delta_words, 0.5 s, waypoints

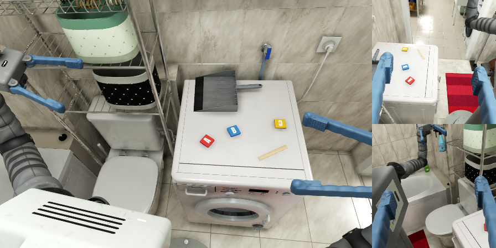R 173 371 189, -91 17 38, 39 0 92, 124. L -331 398 416, 93 35 -8, -12 11 -99, 124. Camera 923, -7 82 57, 100 9 0

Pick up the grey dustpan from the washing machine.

R left 1 down 23 away 26 tipaway 1 cw 1 tipright 3 close 40
